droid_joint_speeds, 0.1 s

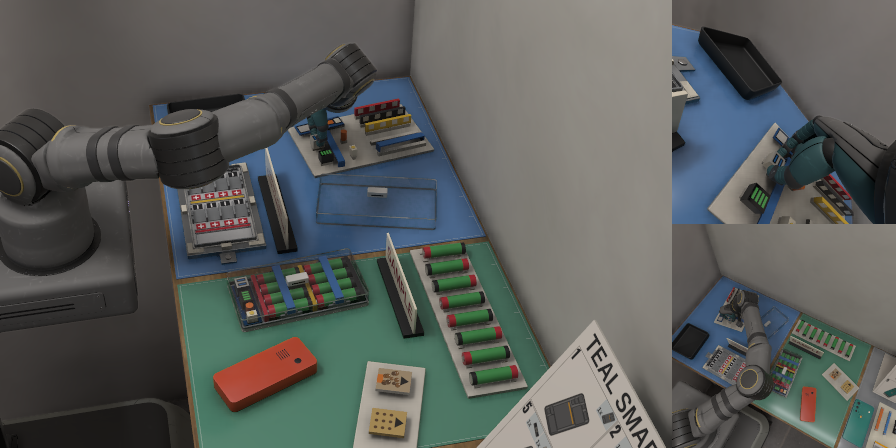R joints -140 -71 -100 85 -37 64 -66, 495 154 31, 0 0 -100, -15 99 0, 6, tips 13 26 104, 13 53 105, 5 36 62. Torso joints 470. Base. Camera 228 -1201 1043, 16 74 -66, 98 -21 1

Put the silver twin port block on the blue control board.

[0.00, 0.00, 0.00, 0.00, 0.00, 0.00, 0.00, 1.00, 0.010, 0.014, -0.012, 0.008, -0.014, -0.012, 0.000, 0.002, -0.023, 0.000, 0.000, 0.000, 0.00]
